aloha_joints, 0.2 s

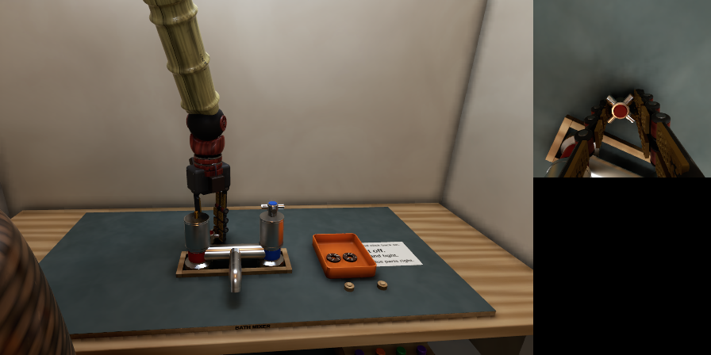R joints 5 53 34 63 0 30 130, 685 -61 36, 0 0 -100, 70 -71 0, 35. Torso joints 416. Base. Camera -3 -287 448, 93 12 -34, 14 -99 3
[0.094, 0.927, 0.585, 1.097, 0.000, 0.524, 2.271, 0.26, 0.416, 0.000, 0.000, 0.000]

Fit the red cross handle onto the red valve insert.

[0.095, 0.871, 0.587, 1.133, -0.001, 0.543, 2.246, 0.00, 0.416, 0.000, 0.000, 0.000]
